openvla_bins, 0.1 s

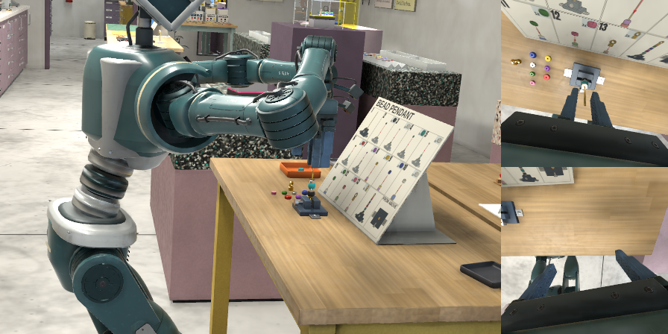R 121 -24 1556, -6 97 22, 40 23 -89, 110. L 153 -13 1856, -6 97 23, 20 24 -95, 24. Base. Camera 1383, 6 -97 -23

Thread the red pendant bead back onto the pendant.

128 128 128 128 128 128 255 126 113 132 128 128 128 55 128 128 128
